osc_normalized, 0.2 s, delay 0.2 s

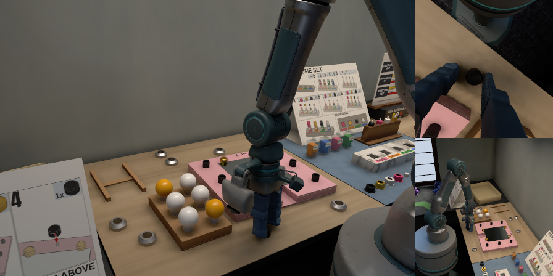R 283 180 21, -12 2 -99, -43 90 7, 45. Base. Camera -227 569 514, 83 -40 -39, -42 -91 4

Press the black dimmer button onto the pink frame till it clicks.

[0.001, -0.004, -0.003, -0.003, 0.003, -0.001, 0.88, 0.000, 0.000, 0.000]
